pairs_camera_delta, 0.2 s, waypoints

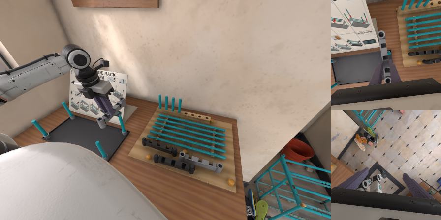R 470 350 59, 0 77 64, 26 62 -74, 128. L -256 8 589, 6 66 75, 94 21 -26, 21. Base. Head 40 40. Camera 573, 0 -77 -64

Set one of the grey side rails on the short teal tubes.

R: position x=+0 y=+0 z=+0 | L: position x=-55 y=-7 z=+3 rotation rx=+0.1 ry=-0.4 rz=+0.2 grip=-21 | head pan=-0.1 tilt=+0.0
